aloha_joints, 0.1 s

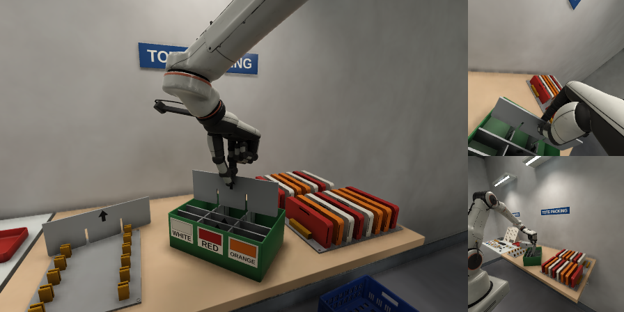R joints -15 29 92 -71 81 87, 676 -2 189, 0 -12 -99, 28 -95 12, 0, tips 21 55 176, 24 74 178, 9 64 89, -14 61 79, -31 59 72. Torso joints 542. Base. Camera 220 375 395, 74 -63 -24, -64 -77 2
[-0.263, 0.511, 1.610, -1.243, 1.416, 1.526, 0.00, 0.021, 0.055, 0.176, 0.024, 0.074, 0.178, 0.009, 0.064, 0.089, -0.014, 0.061, 0.079, -0.031, 0.059, 0.072, 0.542, 0.000, 0.000, 0.000]

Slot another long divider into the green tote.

[-0.265, 0.532, 1.594, -1.248, 1.426, 1.521, 0.00, 0.023, 0.073, 0.170, 0.026, 0.057, 0.172, 0.009, 0.064, 0.089, -0.014, 0.062, 0.079, -0.030, 0.059, 0.073, 0.542, 0.000, 0.000, 0.000]
